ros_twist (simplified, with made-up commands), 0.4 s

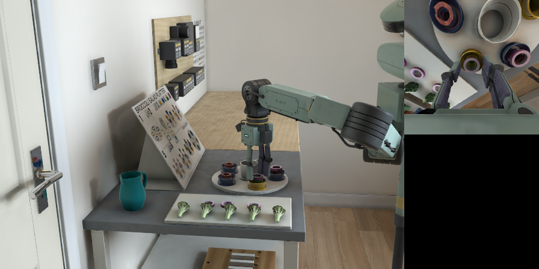R 603 38 63, 1 0 -100, -75 -67 -1, 45. Base. Camera 647 1368 545, 9 -96 -26, -100 -8 -3

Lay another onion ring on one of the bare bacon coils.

twist: {linear: {x: -0.001, y: 0.005, z: 0.020}, angular: {x: 0.00, y: 0.00, z: 0.00}}
gripper: {position: 0.046}
cmd_vel: {linear: {x: 0.000, y: 0.000}, angular: {z: 0.000}}
